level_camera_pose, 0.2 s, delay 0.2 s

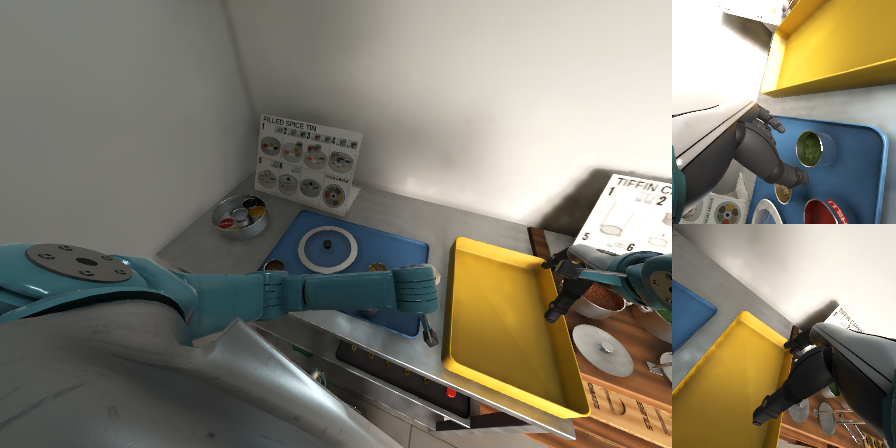R 394 377 197, 0 100 0, 54 0 84, 96, tips 15 -12 123, 21 106 124, 4 106 125. L 183 520 276, -19 94 28, -82 0 -57, 47, tips 15 -5 125, 15 -89 126, 6 -44 74. Base. Head 33 46. Camera 601, 0 72 69, 100 0 0
R598594299500600500554500584096t500500500i500500500m500500500 L546630319481594528418500443047t500500500i500500500m500500500 B500500500 E500500

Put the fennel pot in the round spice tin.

L546630319481594528417500444047
